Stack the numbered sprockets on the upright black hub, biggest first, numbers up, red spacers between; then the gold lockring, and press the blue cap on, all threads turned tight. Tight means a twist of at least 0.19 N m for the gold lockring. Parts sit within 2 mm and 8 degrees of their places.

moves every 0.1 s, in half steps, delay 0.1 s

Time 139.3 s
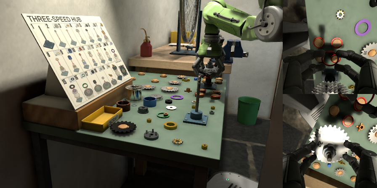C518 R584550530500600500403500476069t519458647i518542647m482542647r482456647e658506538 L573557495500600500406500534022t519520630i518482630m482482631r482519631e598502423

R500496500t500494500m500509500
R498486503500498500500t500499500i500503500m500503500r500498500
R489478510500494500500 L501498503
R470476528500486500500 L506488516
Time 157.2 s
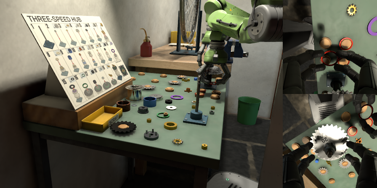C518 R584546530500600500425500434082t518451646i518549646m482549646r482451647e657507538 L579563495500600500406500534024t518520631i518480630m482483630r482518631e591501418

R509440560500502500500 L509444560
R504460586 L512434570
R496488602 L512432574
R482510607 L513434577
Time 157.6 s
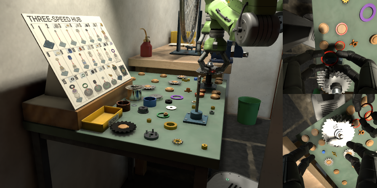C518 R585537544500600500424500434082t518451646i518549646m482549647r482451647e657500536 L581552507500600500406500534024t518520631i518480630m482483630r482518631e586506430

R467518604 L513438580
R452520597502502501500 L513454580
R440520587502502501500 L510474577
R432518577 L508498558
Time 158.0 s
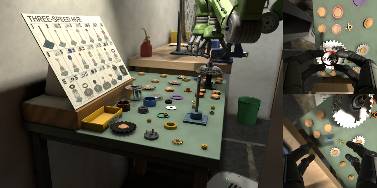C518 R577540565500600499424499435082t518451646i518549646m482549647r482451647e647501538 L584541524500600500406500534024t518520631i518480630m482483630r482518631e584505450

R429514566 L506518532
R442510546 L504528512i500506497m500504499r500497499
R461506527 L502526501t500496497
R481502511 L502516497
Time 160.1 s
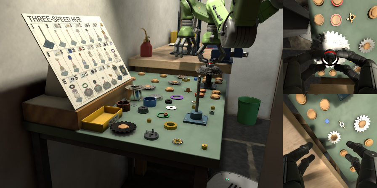C518 R563544578500600500423500436082t518451646i518549646m482549647r482451647e630502546 L584549530500600500406500534024t518520630i518480630m482483631r482518631e584510457

L501510498
L501510498
L501510498
L501510498t500496498i500505497m500505497
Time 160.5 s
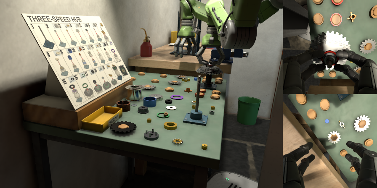C518 R563544578500600500423500436082t518451646i518549646m482549647r482451647e630502546 L584551530500600500406500534024t518520630i518480630m482483631r482518631e584511456

L501508498
L501506498
hold
hold
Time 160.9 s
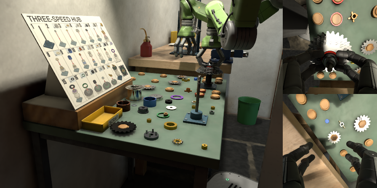C518 R563544578500600500423500436082t518451646i518549646m482549647r482451647e630502546 L584553530500600500406500534024t518520630i518480630m482483630r482518631e584511456

hold
L501500498t500498499i500503499m500502499r500498499
Lt500499500i500501500m500501500r500499500
Lt500501500i500499500m500499500r500501500
R500500496 Lt500502500i500498500m500498500r500502500
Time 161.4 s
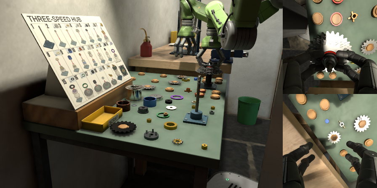C518 R563544578500600500423500436082t518451646i518549646m482549647r482451647e630502546 L584553530500600500406500534024t518520630i518480630m482483631r482518631e584511456

R491502485 Lt500503500i500497500m500497500r500503500
R476508471 Lt500504500i500496500m500496500r500504500
R459516453 L501498498t500508501i500492500m500489500r500512500
R446522437 L502494497t500506501i500494500r500513500
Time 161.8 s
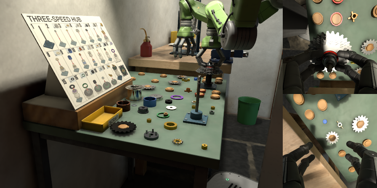C518 R560545576500600500423500436082t518451646i518549646m482549647r482451647e628502546 L584553530500600500406500534030t518523630i518477630m482480630r482520630e584511456

R438524427 L500480493t500504500m500493500r500508500
R434524425 L494468484r500502500
R434524422 L480470457
R432524421 L466484431
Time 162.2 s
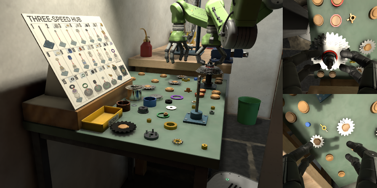C518 R548550562501600500423501436082t518451646i518549646m482549647r482451647e621503544 L583549528500600500406500534042t518529631i518472630m482471631r482530631e584510455

R432526421 L460512415r500499500e522482414
R432526421 L457536411
R434526422 L458554414
R433524424 L462560421
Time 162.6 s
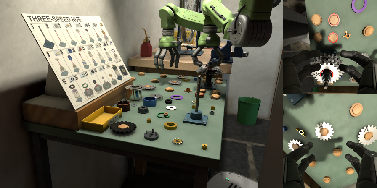C518 R533555546501600500423501436082t518451646i518549646m482549647r482451647e609502540 L575551512501600500406500534042t518529630i518471630m482471631r482529631e588507439

R433524426 L468560432
R436524429 L474554441
R448520441 L480544454
R459518453 L485536467
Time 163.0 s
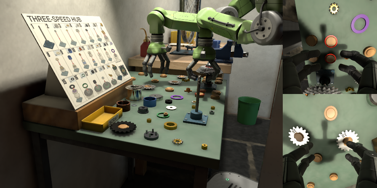C518 R519561530501600500423501436082t518451646i518549646m482549647r482451647e596495534 L568563498501600500406501534042t518529630i518471630m482471631r482529631e600504428

R470516465 L491530480
R477516473 L496526488
R483516482 L499514494
R487518487 L501504498
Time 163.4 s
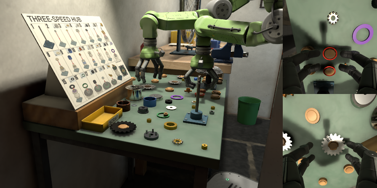C518 R512565522501600500423501436082t518451646i518549646m482549647r482451647e587488530 L565570492501600500406500534042t518529630i518471630m482471631r482529631e606503428

R495512492
hold
hold
hold
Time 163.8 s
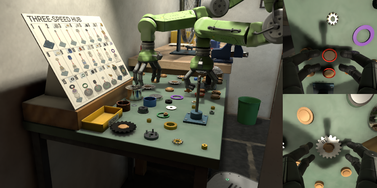C518 R510568520501600500423500436082t518451646i518549646m482549647r482451647e584484529 L565571492500600500406500534042t518529630i518471630m482471631r482529631e606503428

hold
hold
R503498502 L503498502
hold
hold
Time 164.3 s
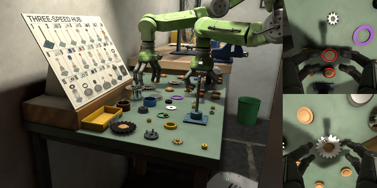C518 R510567520500600500423500436082t518451646i518549646m482549647r482451647e584485529 L565570492500600500406500534042t518529630i518471630m482471631r482529631e606503428

R504498500
hold
L503502499
R503508502 L504512500
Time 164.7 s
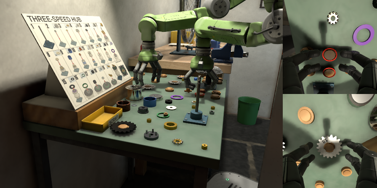C518 R510567520500600500423500436082t518451646i518549646m482549647r482451647e584485529 L565570492500600500406500534042t518529630i518471630m482471631r482529631e606503428

R502518504 L503522502
R502520504 L502526501
R502516501 L503522499
R504510500 L503512499
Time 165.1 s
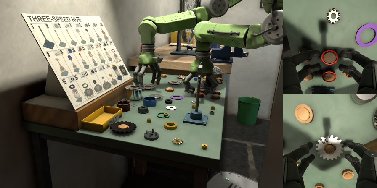C518 R510571521500600500423500436082t518451646i518549646m482549647r482451647e583484529 L565575493500600500406500534042t518529630i518471630m482471631r482529631e606504428

hold
L503500499
hold
Rt500504500i500497500m500497500r500503500 Lt500497500i500502500m500503500r500497500
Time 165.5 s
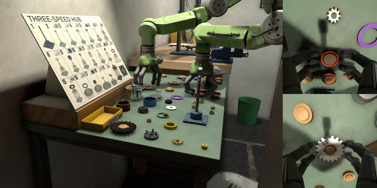C518 R511572521500600500423500436082t518451646i518549646m482549647r482451647e583484529 L565576493500600500406500534042t518529630i518471630m482471631r482529631e606504428

Rt500506500i500495500m500495500r500505500 Lt500495500i500505500m500505500r500495500
Ri500495500m500495500r500505500 Lt500495500r500495500
Ri500495500m500495500r500505500 Li500505500m500505500r500495500
Rt500504500i500495500m500495500r500505500 Lt500498500i500504500m500505500r500495500
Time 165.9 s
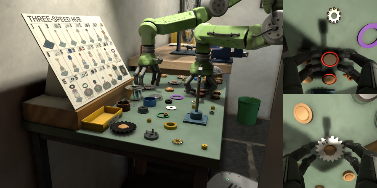C518 R510572521500600500423500436072t518457646i518545646m482545646r482455647e583484529 L565576493500600500406500534033t518525630i518475630m482475631r482525631e606504428

Rt500504500i500495500m500495500r500505500 Lt500498500i500504500m500505500r500495500
Rt500505500i500495500m500495500r500505500 Lt500497500i500504500m500505500r500495500
Rt500505500i500495500m500495500r500505500 Lt500497500i500504500m500505500r500495500
Rt500505500i500495500m500495500r500505500 Lt500496500i500504500m500505500r500495500
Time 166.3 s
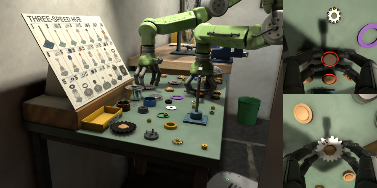C518 R510572521500600500423500436063t518461646i518540647m482540647r482461647e583484529 L565576493500600500406500534026t518522631i518480630m482481631r482519631e606504428

Rt500501500i500498500m500498500r500502500 Lt500496500i500499500m500499500r500501500
Rt500505499i500492499m500492499r500508499 Lt500500499i500502499m500502499r500498499
Rt500508499i500488498m500488498r500512498 Lt500498498i500506497m500505497r500495497
Rt500509499i500487498m500487498r500513498 Lm500506497
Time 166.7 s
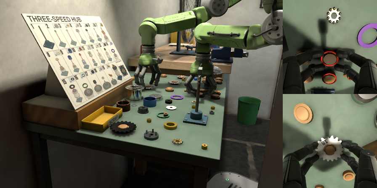C518 R510572521500600500423500436055t518465646i518536646m482536646r482464646e583484529 L565576493500600500406500534024t518520630i518480630m482482631r482518631e606504428

Rt500508499i500487498m500487498r500514498 Lm500505498
Ri500486498m500486498r500515498 Li500505498
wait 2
R506484502 L502486501
R513466506 L502470504
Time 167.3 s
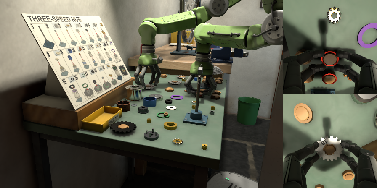C518 R510571521500600500423500436053t518466646i518535646m482535646r482464647e583484529 L565576493500600500406500534024t518521630i518481630m482483630r482518630e606504428

R533454519 L507456514
R561452532 L513454520
R584450539 L512462522
R593448543 L510474518
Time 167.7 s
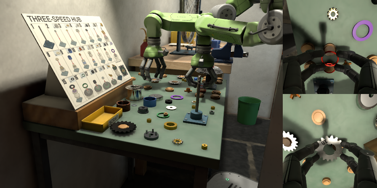C518 R519562525500600500423500436053t518466646i518535647m482535647r482464647e593494532 L566567495500600500406500534024t518521630i518481630m482483630r482518630e603504427

R596448540 L505484510
R596446535
R597446526
R600446519
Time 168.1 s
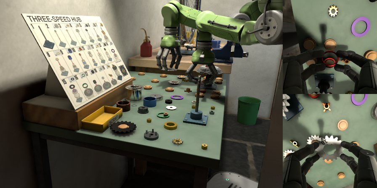C518 R538551533499600500423499436053t518466646i518535647m482535647r482464647e612503535 L567565497500600500406500534024t518521630i518481630m482483630r482518630e601504428

R602446511
R602446504e584478502 Le500502500
R603450499
R604454493
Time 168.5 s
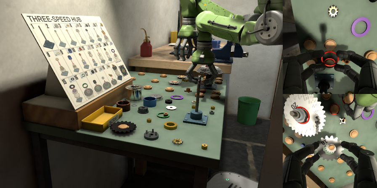C518 R559540535499600500423499436053t518466646i518535647m482535647r482464647e630503536 L567565497500600500406500534024t518521630i518481630m482483630r482518630e601504428

R603472483
R598490477 L502500501
R578510479
R553522484
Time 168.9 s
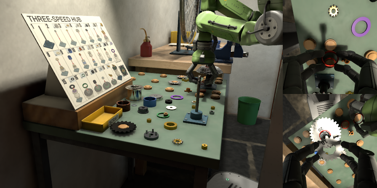C518 R579535531499600500423499436053t518466646i518535647m482535647r482464647e649500537 L567565497500600500406500534024t518521630i518481630m482483630r482518630e601504428

R527530491
R509530496
R503520499
hold
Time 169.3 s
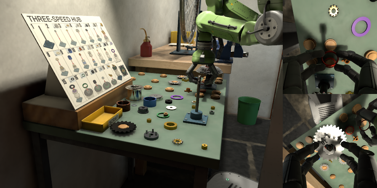C518 R584541530500600500423500436053t518466646i518535647m482535647r482464647e656503538 L567565497500600500406500534024t518521630i518481630m482483630r482518630e601504428

hold
hold
R500500500
hold
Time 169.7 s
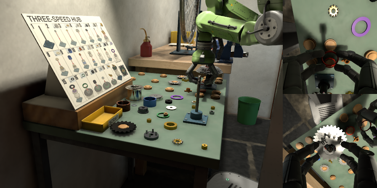C518 R584541530500600500423500436053t518466646i518535647m482535647r482464647e656504538 L567565497500600500406500534024t518521630i518481630m482483630r482518630e601504428

L498500499
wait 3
R500500500
R500504500
R500508500
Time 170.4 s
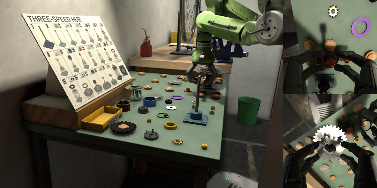C518 R584541530500600500423500436053t518466646i518535647m482535647r482464647e656504538 L567565497500600500406500534024t518521630i518481630m482483630r482518630e601504428

R500510500
R500510500
R500510500
R502510501
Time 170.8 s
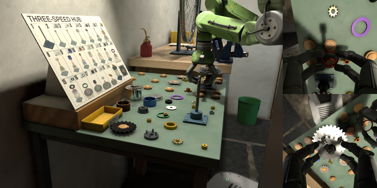C518 R584543530500600500423500436053t518466646i518535647m482535647r482464647e656505538 L567565497500600500406500534024t518521630i518481630m482483630r482518630e601504428

R500510500
R500510500
R500510500
R502510501
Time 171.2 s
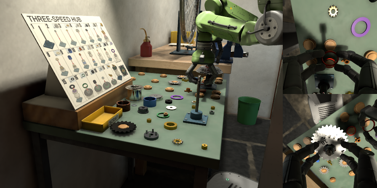C518 R584545530500600500423500436053t518466646i518535647m482535647r482464647e657506538 L567565497500600500406500534024t518521630i518481630m482483630r482518630e601504428

R502508501
R500506500
Re506492502
hold
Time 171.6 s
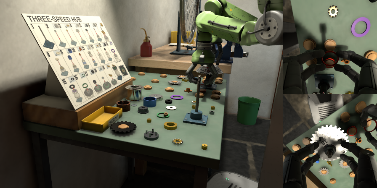C518 R584547530500600500423500436053t518466646i518535647m482535647r482464647e657507538 L567565497500600500406500534024t518521630i518481630m482483630r482518630e601504428

hold
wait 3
R501502498
hold
R500500500
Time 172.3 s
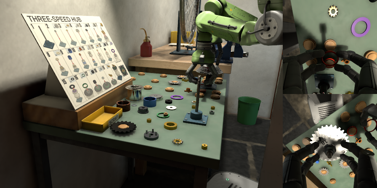C518 R584548530500600500423500436053t518466646i518535647m482535647r482464647e657506538 L567565497500600500406500534024t518521630i518481630m482483630r482518630e601504428

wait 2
R500502500
Rt500504499i500492498m500492498r500509498
Rt500496500i500501500m500502500r500500499 Li500506497r500496499
Rt500490500i500508500m500508500r500493500
R500498500t500489500i500510500m500510500r500492500
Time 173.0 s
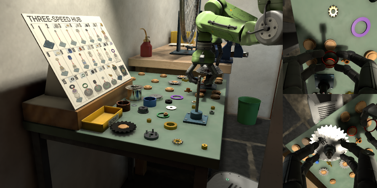C518 R584548529500600500423500436053t518466646i518535646m482535646r482464647e657507538 L567565497500600500406500534024t518521630i518481630m482483630r482518630e601504428

R502494501i500510500m500510500r500491500 L501498503
R504480505t500497500i500504500m500504500r500496500 L507486512
R509464513 L514474523
R521446530500502500500 L520456539
